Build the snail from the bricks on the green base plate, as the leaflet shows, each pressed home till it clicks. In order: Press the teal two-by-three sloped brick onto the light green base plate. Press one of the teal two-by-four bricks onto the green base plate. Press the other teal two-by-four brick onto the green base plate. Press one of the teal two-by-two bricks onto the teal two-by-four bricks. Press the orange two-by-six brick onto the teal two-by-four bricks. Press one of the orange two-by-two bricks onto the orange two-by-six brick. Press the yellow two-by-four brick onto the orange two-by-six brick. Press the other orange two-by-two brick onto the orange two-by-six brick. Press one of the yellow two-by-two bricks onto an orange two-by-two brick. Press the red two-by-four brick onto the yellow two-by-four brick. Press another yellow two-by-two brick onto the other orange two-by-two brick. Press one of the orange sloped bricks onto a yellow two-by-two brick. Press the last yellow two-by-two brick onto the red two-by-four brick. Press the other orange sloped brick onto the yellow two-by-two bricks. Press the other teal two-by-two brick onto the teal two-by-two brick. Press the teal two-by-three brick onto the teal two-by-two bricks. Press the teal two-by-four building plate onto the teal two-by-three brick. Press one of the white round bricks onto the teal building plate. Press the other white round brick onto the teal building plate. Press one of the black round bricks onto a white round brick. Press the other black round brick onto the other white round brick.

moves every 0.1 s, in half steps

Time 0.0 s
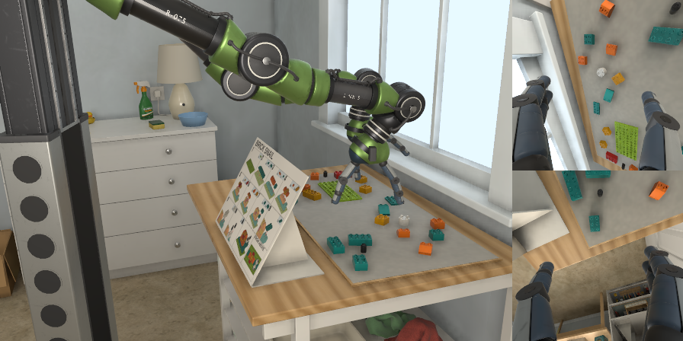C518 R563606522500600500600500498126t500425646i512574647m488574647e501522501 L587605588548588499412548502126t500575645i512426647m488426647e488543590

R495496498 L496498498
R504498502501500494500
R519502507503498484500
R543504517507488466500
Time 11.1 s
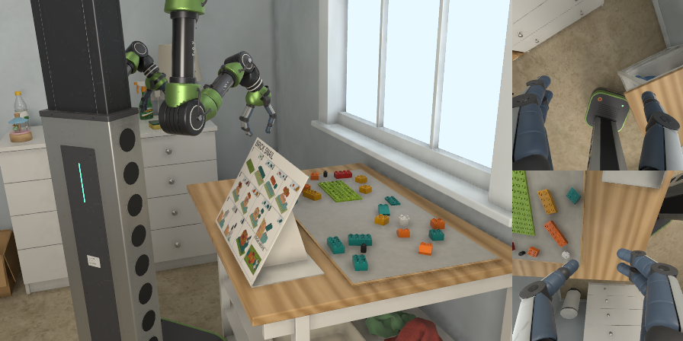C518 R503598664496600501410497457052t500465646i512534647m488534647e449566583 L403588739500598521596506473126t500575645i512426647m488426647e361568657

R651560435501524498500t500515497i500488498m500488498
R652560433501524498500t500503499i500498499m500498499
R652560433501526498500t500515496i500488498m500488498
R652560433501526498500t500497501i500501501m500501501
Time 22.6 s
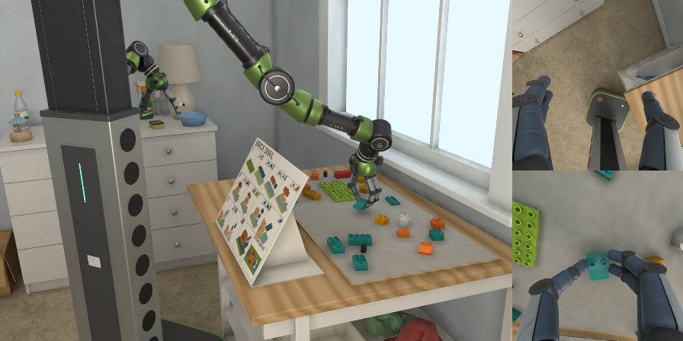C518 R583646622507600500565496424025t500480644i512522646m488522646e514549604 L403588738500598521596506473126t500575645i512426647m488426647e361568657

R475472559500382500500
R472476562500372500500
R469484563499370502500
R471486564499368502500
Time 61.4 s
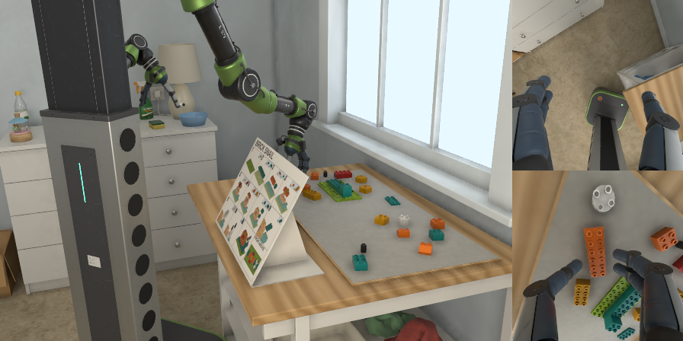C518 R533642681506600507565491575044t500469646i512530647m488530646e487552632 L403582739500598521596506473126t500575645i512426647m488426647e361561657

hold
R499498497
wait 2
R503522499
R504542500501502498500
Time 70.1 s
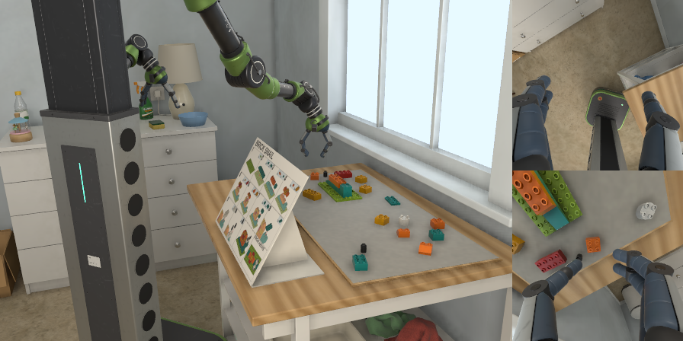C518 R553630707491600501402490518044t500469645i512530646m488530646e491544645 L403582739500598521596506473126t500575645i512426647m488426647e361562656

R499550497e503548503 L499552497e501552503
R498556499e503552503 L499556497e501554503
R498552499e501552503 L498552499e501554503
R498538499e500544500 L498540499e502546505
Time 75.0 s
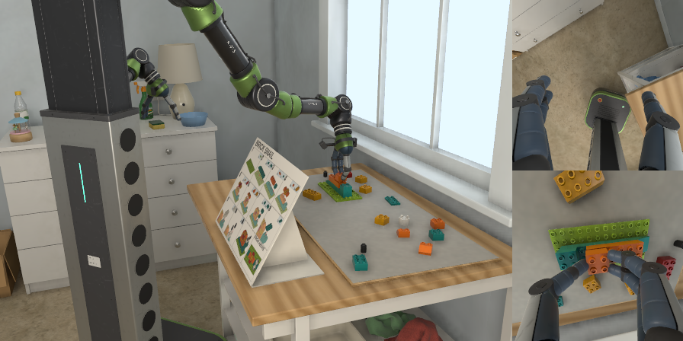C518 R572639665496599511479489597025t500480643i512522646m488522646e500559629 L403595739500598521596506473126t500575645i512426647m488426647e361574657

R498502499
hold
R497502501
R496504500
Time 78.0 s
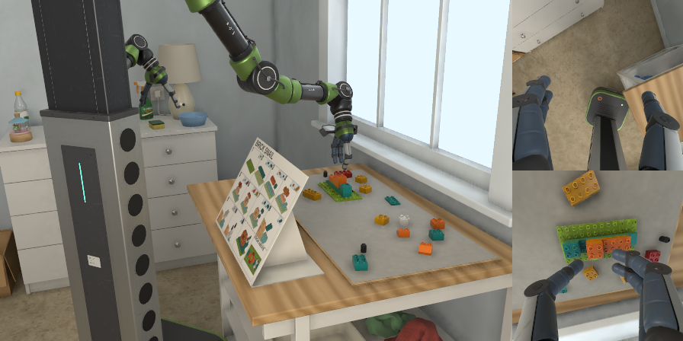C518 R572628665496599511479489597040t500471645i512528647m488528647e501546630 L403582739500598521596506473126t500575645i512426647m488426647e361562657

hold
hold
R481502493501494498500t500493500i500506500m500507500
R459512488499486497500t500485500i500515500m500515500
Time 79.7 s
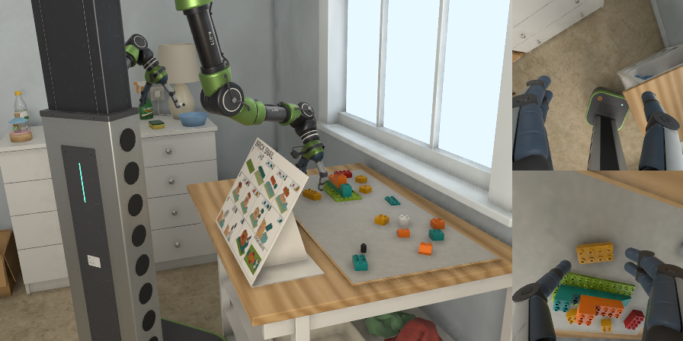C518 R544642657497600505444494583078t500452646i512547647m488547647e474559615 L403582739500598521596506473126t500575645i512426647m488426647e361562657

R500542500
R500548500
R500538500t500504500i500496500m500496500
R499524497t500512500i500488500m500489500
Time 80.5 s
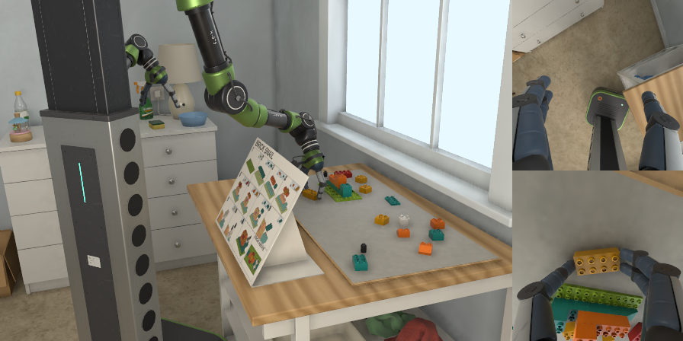C518 R545651657497600505444494583061t500460646i512539647m488539647e477558617 L403582739500598521596506473126t500575645i512426647m488426647e361562657

Rt500535488i500472493m500472493
Rt500532490i500474494m500474494
R498496499i500473494m500473494
R498486499t500529492i500474495m500475495
R500474500t500528492i500475495m500476495
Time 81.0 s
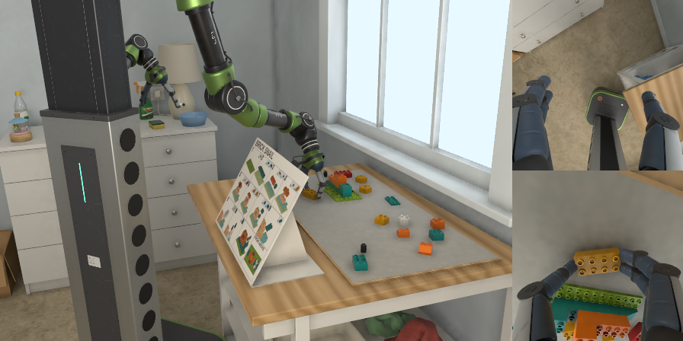C518 R545650657497600505444494583057t500464645i512538646m488538646e477558617 L403582739500598521596506473126t500575645i512426647m488426647e361562657

R507462503500490500500t500527493i500476495
R519448511500474500500t500526493m500477495
R538422524500448500500i500477496
R556398537500422500500
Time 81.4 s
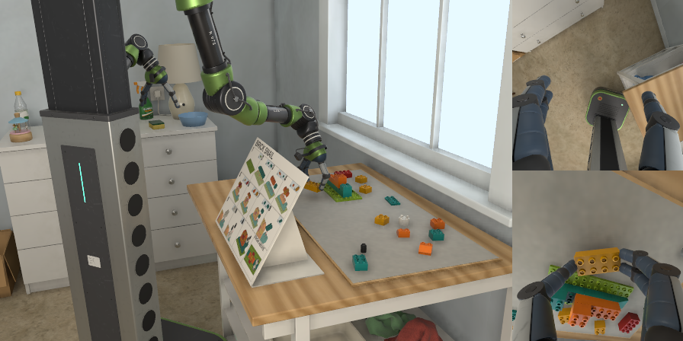C518 R547642659496600505434494575057t500464645i512538646m488538646e476559616 L403582739500598521596506473126t500575645i512426647m488426647e361562657

R573396547500400500500t500525494m500478496
R584414552500386500500
R586458553501382498500
R582494551501388498500i500478496
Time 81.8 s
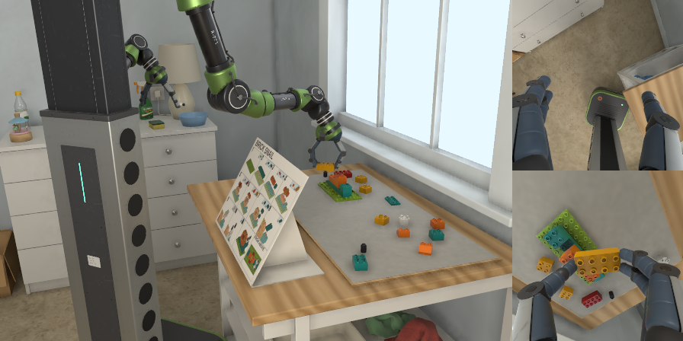C518 R560628668493600501403493523057t500463645i512538646m488538646e480558618 L403582739500598521596506473126t500575645i512426647m488426647e361562657

R564520538502412496500
R543528526502440496500
R521528512501468498500
R507522503
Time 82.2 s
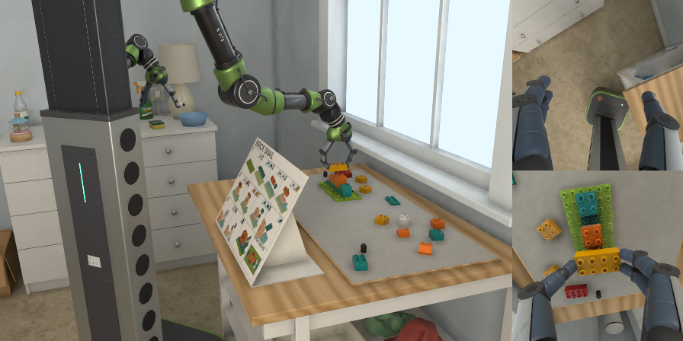C518 R569632673494600499402494482057t500463645i512538646m488538646e487555622 L403582739500598521596506473126t500575645i512426647m488426647e361562657

R500512500
hold
R498500499
hold
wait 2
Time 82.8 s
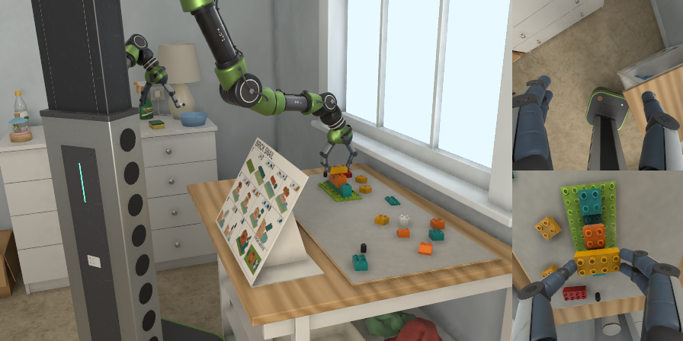C518 R570634673494600499402494480057t500463645i512538646m488538646e488554622 L403582739500598521596506473126t500575645i512426647m488426647e361562657

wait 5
R500500500500498500500
R499502502
R500510500498498499500
R498516499
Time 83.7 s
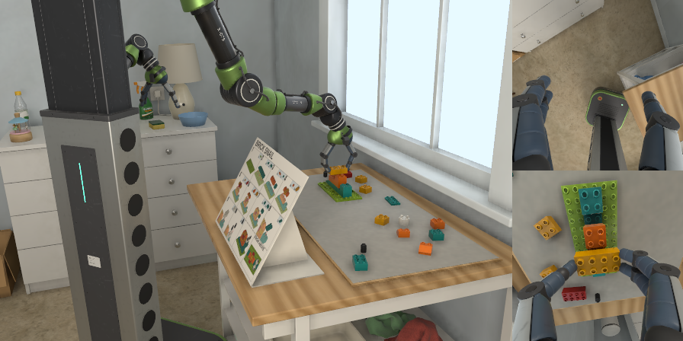C518 R570635674494600498402494479057t500463645i512538646m488538646e488554623 L403582739500598521596506473126t500575645i512426647m488426647e361562657

R499520497
R498520495
R498514495
R498510495
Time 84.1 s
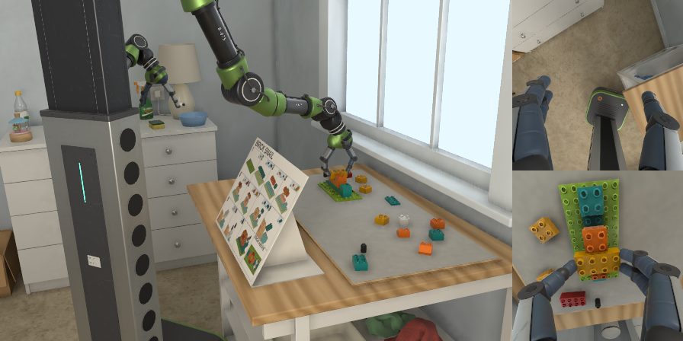C518 R570638673494600498402494479057t500463645i512538646m488538646e489554623 L403582739500598521596506473126t500575645i512426647m488426647e361562657

R499504497
R500502500
R498502499
R496502500
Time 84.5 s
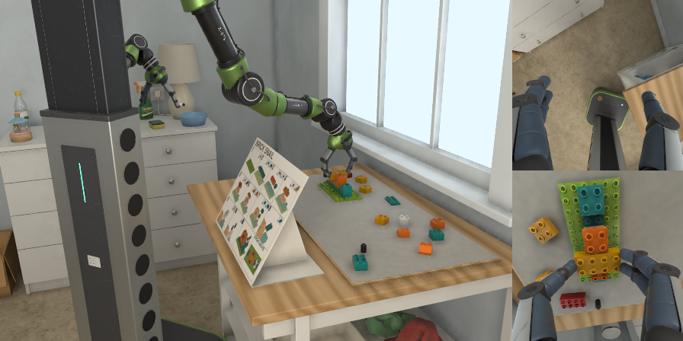C518 R570639673494600498402494479057t500463645i512538646m488538646e489553623 L403582739500598521596506473126t500575645i512426647m488426647e361562657

R496506498
R496510498
R495516496
R494520495
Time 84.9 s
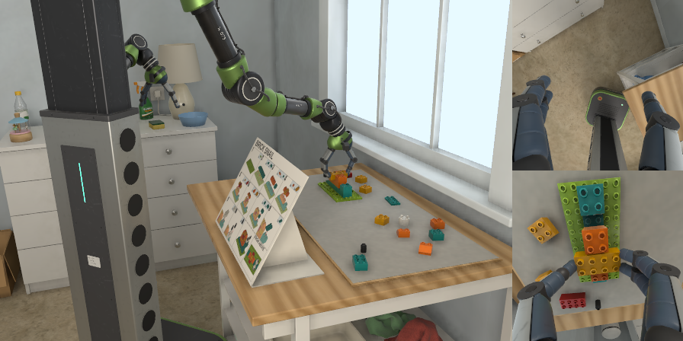C518 R570640673495600498402494479057t500463645i512538646m488538646e490553624 L403582739500598521596506473126t500575645i512426647m488426647e361562657

hold
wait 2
R496506498t500518496i500483497m500484497
R498498499t500506499i500494499m500494499
R500496500t500499500i500501500m500501500
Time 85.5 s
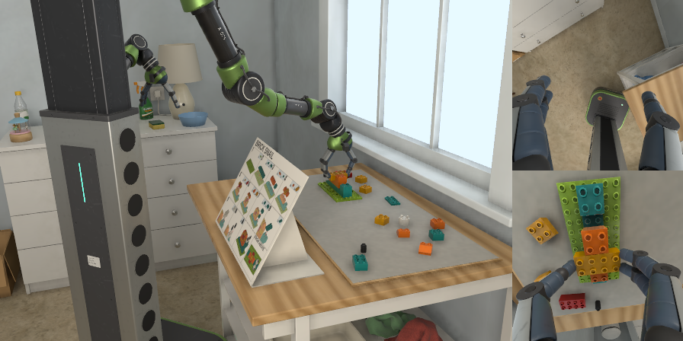C518 R570640673494600498402494479059t500462645i512538646m488538646e490553624 L403582739500598521596506473126t500575645i512426647m488426647e361562657

R500492500t500499500i500502500m500502500
R498470499t500497500i500503500m500503500
R499446497500502500500t500499500i500501500m500501500
R505440489500516500500t500498500i500502500m500502500
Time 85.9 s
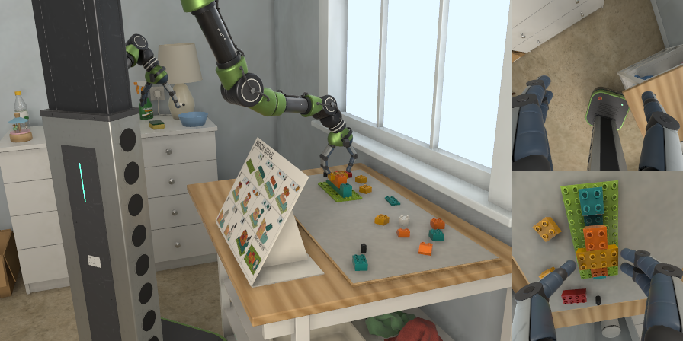C518 R570636673494600498402494479064t500460645i512541646m488541646e488554623 L403582739500598521596506473126t500575645i512426647m488426647e361562657

R512450475497536501500t500497500m500501500
R527458455496570500500
R542458438493600501500t500498501
R552460425493622501500
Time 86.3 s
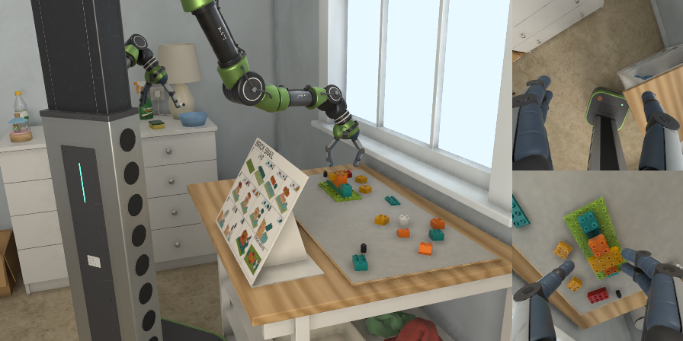C518 R575628666492600498402493521068t500457645i512542646m488542646e490553623 L403582739500598521596506473126t500575645i512426647m488426647e361562657

R555464418492630503500
R553466412492634503500
R548466410491636505500
R537466405492636507500
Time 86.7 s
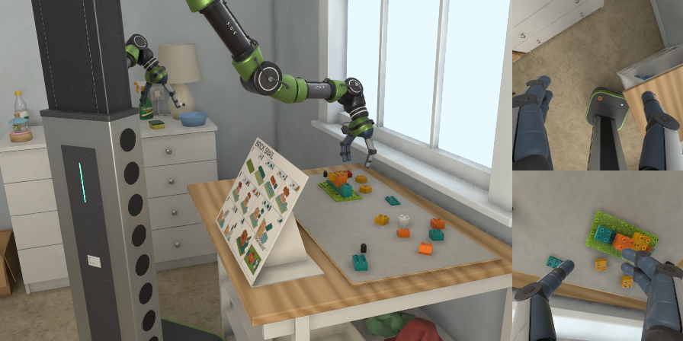C518 R584622652490599502445493583068t500457646i512542646m488542646e503546626 L403582739500598521596506473126t500575645i512426647m488426647e361562657

R525468402494636508500
R519470401498636508500
R518470403501636507500
R525470406504636506500
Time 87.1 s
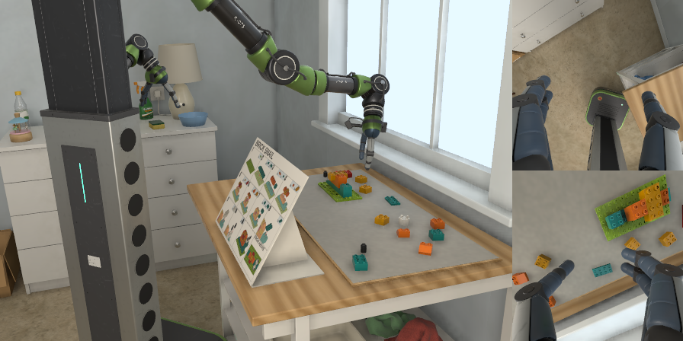C518 R588618636491599510521492598068t500457646i512542646m488542646e516538622 L403582739500598521596506473126t500575645i512426647m488426647e361562657

R534470412506634505500
R540470417509634504500 L496500498
R545470421511634505500
R546468424512634503500
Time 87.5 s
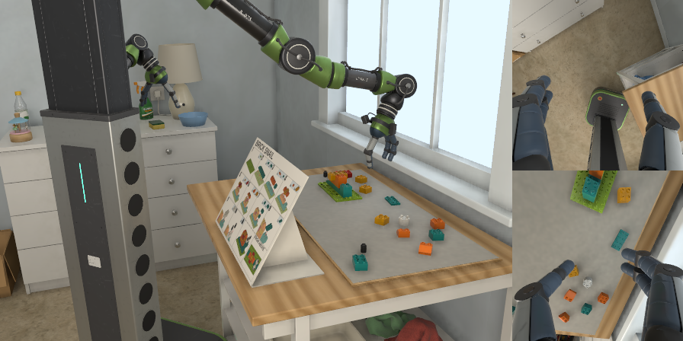C518 R596614623500598519583489554068t500457646i512542646m488542646e528530612 L403582739500598521596506473126t500575645i512426647m488426647e361562657

R548468425512636503500
R548466425514636504500
R550466424514634502500
R553464423514634502500
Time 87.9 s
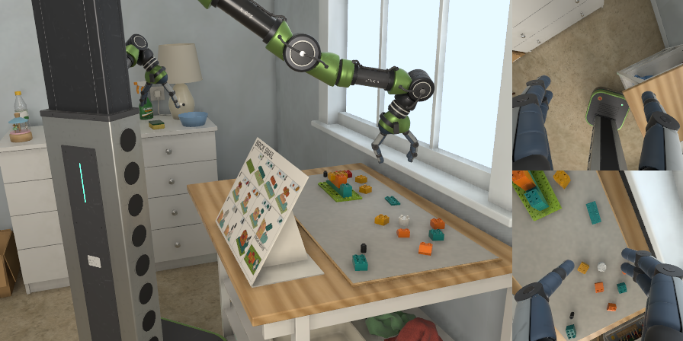C518 R605608611515597520597489478068t500457646i512542646m488542646e531527600 L403582738500598521596506473126t500575645i512426647m488426647e361562657

R557464423514634502500
R570464420513634501500
R584466417511634501500
R588468419510628498500
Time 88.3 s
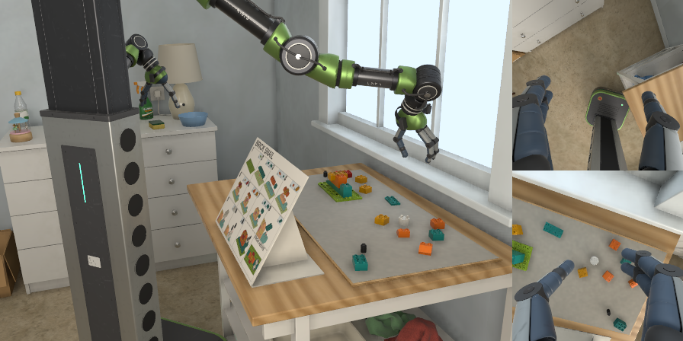C518 R618603597526596510554494416068t500457646i512542646m488542646e529528591 L403582738500598521596506473126t500575645i512426647m488426647e361562657

R581472425507616494500
R557478443505590494500
R538482460502562495500
R518490480500534496500
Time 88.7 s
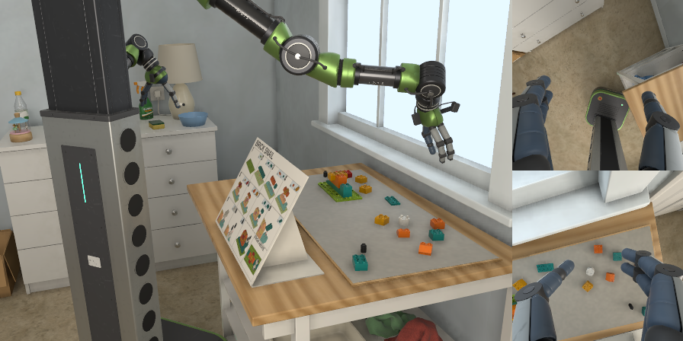C518 R628600588530595498506496400068t500457646i512542646m488542646e529527587 L403582738500598521596506473126t500575645i512426647m488426647e361562657

hold
hold
hold
hold
R496500498 L498502499
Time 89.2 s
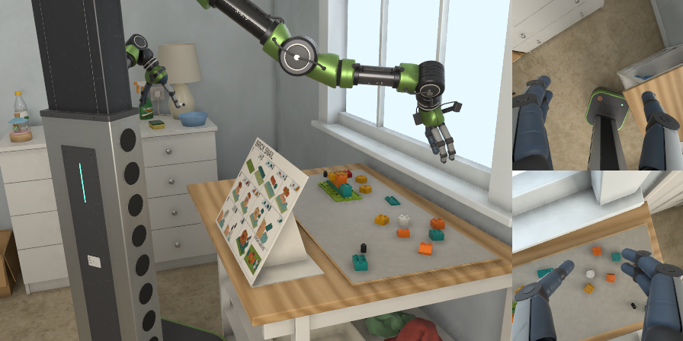C518 R629599587531595496503495400068t500457646i512542646m488542646e529528587 L403582739500598521596506473126t500575645i512426647m488426647e361562657

R496508498e502508501 L496510498e500510500
R496520498e502522501 L496524498e500524500
R496536498e502538501 L496538498e501540503
R498548499e503546499 L498550499e500550500
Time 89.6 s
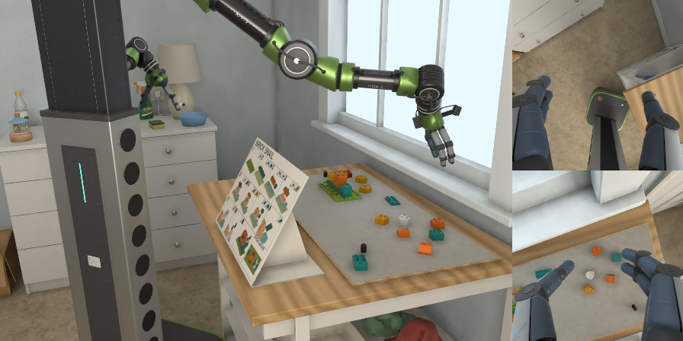C518 R629603587531595496503495400068t500457646i512542646m488542646e529531587 L403586738500598521596506473126t500575645i512426647m488426647e361565657

R498562499e504548500 L498562499e499554497
R498562499e504550500 L498564499e499556497
R496560498e504552500 L496564498e499556497
R496556500e502554501 L496558500e500556500
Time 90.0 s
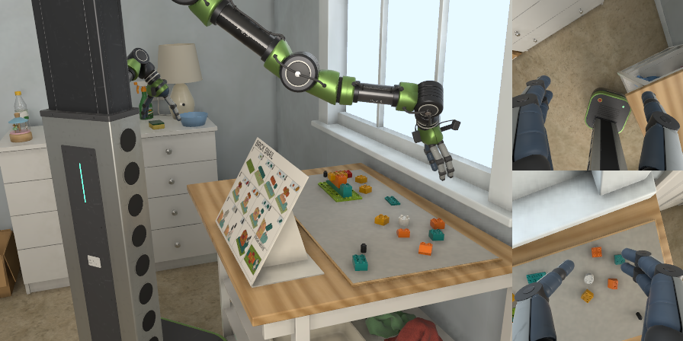C518 R629613587531595496503495400068t500457646i512542646m488542646e529540587 L403596738500598521596506473126t500575645i512426647m488426647e361574656

R496554500e502552501 L496556500e500554500
R496550500e502552501 L497550501e501554503
R498548499e502550501 L498550499e501552503
R498548499e502552501 L498550499e501554503
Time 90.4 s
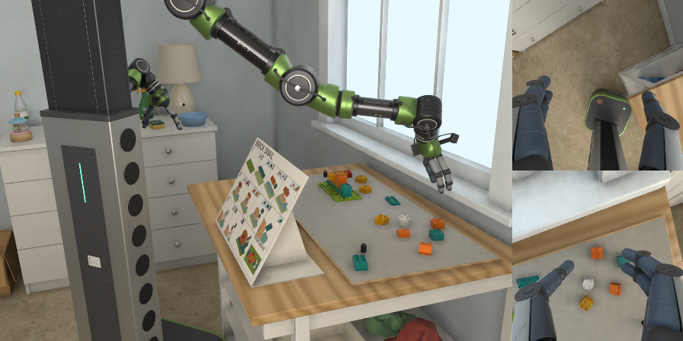C518 R629623587531595496503495400068t500457646i512542646m488542646e529549587 L403605739500598521596506473126t500575645i512426647m488426647e361583656

R498550499e502552501 L498552499e500554500
R496550498e500554500 L498552499e502554501
R496550498e500552500 L498552499e500554500
R496550498e502552501 L496552498e500554500
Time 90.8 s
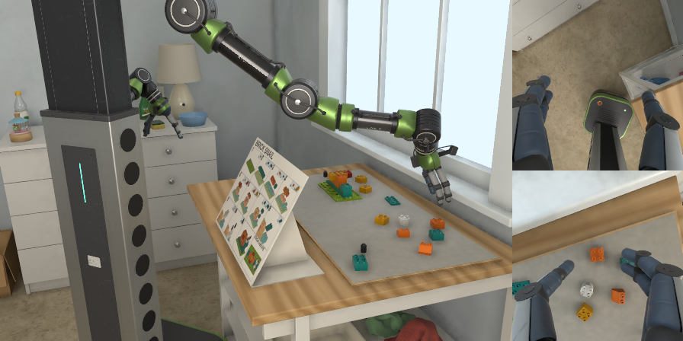C518 R629632587531595496503495400068t500457646i512542646m488542646e529558587 L403614739500598521596506473126t500575645i512426647m488426647e361592656

R498552499e502552501 L496552498e500554500
R498550499e502554501 L496552498e501554503
R497544501e499556502 L498546499e502554505
R497532501e497552501 L498536499e502548505
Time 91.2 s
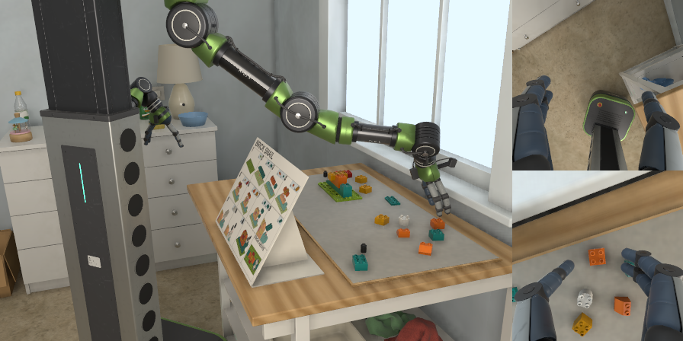C518 R629640587531595496503495400068t500457646i512542646m488542646e529567587 L403623738500598521596506473126t500575645i512426647m488426647e361601656

R496520500e497534501 L498522499e502532505
hold
R496500498
hold
hold
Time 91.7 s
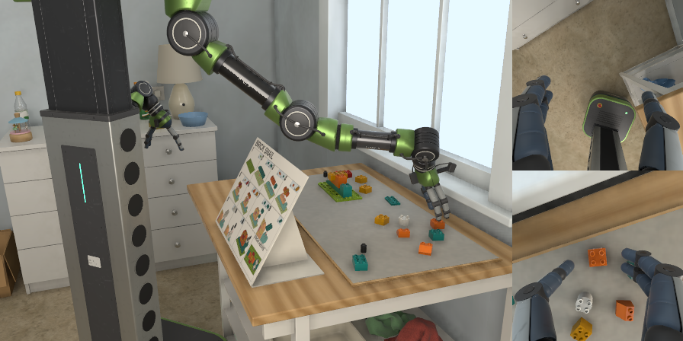C518 R629643587531595496503495400068t500457646i512542646m488542646e529572587 L403626738500598521596506473126t500575645i512426647m488426647e361605657

R496504498t500502500i500498500m500498500
R495508496500502500500t500510500i500490500m500490500
R495510496t500504500i500497500m500497500
R497510497t500515497i500488499m500488499
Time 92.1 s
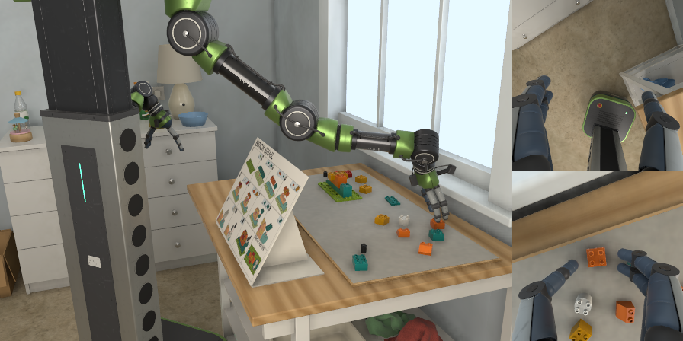C518 R628645587531595496502495400056t500463646i512537646m488536646e529572587 L403626738500598521596506473126t500575645i512426647m488426647e361605657

R496508498t500505500i500495500m500495500
R498508499t500504500i500495500m500495500
R496516500t500507499i500494499m500494499
R497522501t500519495i500486497m500486497
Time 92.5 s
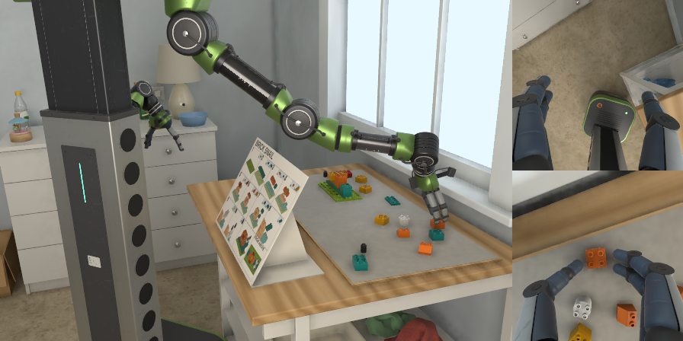C518 R628647587531595496502495400038t500473644i512528646m488528646e529571587 L403626738500598521596506473126t500575645i512426647m488426647e361605657

R497528501t500498501i500500501m500501501
R498526499t500498502i500500501m500500501
R496518498t500495503i500498502m500498502
R496510498t500499501i500496501m500496501
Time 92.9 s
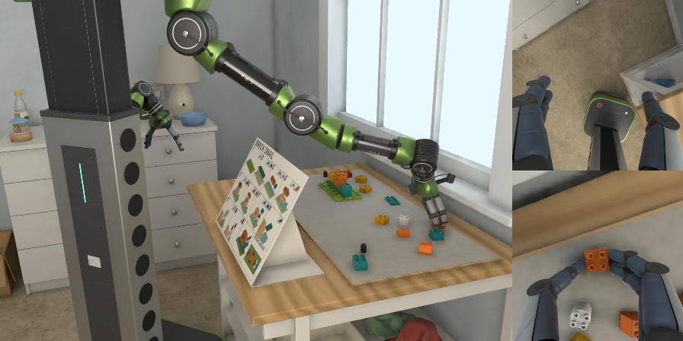C518 R628651587531595496502495400032t500474645i512524647m488524647e532568586 L403626738500598521596506473126t500575645i512426647m488426647e361605657

Ri500496500m500496500
Rt500504499
Rt500515495i500490497m500490497
Rt500526489i500482493m500482493
